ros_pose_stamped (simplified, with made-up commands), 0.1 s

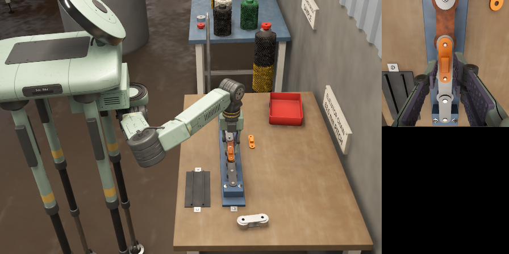R 581 -144 84, 0 0 -100, 99 -15 0, 24. Base. Camera 336 -1332 1069, 7 80 -59, 99 -12 -5
pose: {position: {x: 0.5810, y: -0.1444, z: 0.0840}, orientation: {x: -0.757, y: -0.653, z: -0.001, w: 0.000}}
gripper: {position: 0.0241}
base: {forward: 0.0000, left: 0.0000, turn_left: 0.000}

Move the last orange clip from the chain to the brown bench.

pose: {position: {x: 0.5798, y: -0.1454, z: 0.0732}, orientation: {x: -0.757, y: -0.653, z: 0.001, w: 0.001}}
base: {forward: -0.0002, left: -0.0002, turn_left: 0.000}
